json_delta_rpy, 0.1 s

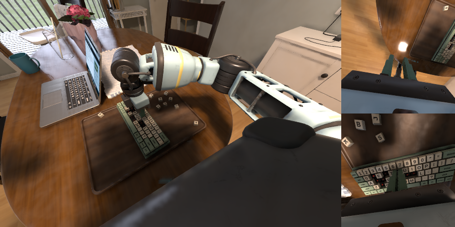R 521 -70 57, 0 0 -100, -99 -11 0, 3. L 406 263 259, -1 0 -100, 11 -99 0, 25. Base. Camera 212 -36 429, 53 -29 -79, -48 -88 0

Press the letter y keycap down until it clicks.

{"right": {"position": {"x": 0.0, "y": 0.1, "z": -3.9}, "grip": 0.06}}
